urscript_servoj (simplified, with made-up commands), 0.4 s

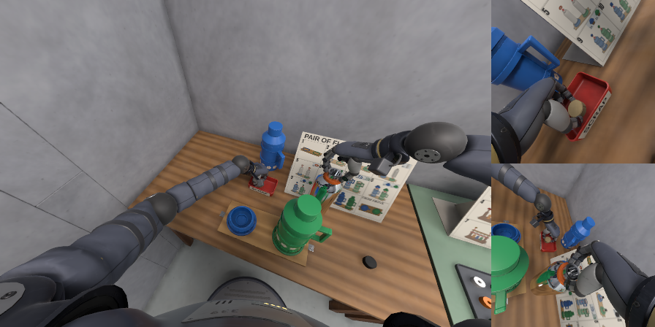R joints 115 76 -115 129 -99 51 -158, 449 -240 1092, 0 0 -100, 82 57 0, 35, tips 13 22 124, 24 70 125, 6 73 126, -10 42 56, -22 42 51. L joints 46 9 -63 62 47 -46 -5, 598 -32 805, 0 0 -100, -67 75 0, 21, tips 15 -22 124, 15 -70 125, 6 -45 62, -10 -43 56, -22 -42 51. Torso joints 774. Base. Camera 128 5 1483, 65 5 -76, 7 -100 0
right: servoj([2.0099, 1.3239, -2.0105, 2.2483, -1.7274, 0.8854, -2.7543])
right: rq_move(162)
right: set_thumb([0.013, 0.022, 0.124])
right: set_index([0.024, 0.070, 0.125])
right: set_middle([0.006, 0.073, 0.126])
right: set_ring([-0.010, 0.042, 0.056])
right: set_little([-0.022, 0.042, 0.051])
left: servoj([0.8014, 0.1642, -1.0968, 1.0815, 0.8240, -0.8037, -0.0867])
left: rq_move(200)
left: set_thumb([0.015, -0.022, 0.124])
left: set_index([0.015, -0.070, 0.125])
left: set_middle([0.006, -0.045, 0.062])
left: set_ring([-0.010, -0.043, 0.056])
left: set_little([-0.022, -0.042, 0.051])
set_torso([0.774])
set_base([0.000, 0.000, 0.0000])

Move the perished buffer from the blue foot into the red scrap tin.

right: servoj([2.0120, 1.3238, -2.0090, 2.2497, -1.7258, 0.8883, -2.7532])
right: rq_move(201)
right: set_thumb([0.018, 0.054, 0.113])
right: set_index([0.022, 0.055, 0.121])
right: set_middle([0.005, 0.058, 0.120])
right: set_ring([-0.011, 0.042, 0.056])
right: set_little([-0.021, 0.041, 0.052])
left: servoj([0.8080, 0.1791, -1.0913, 1.1243, 0.8176, -0.8339, -0.0653])
left: rq_move(176)
left: set_thumb([0.015, -0.015, 0.124])
left: set_index([0.015, -0.078, 0.126])
left: set_middle([0.006, -0.044, 0.065])
left: set_ring([-0.010, -0.042, 0.058])
left: set_little([-0.021, -0.041, 0.051])
set_base([0.000, 0.000, -0.0001])
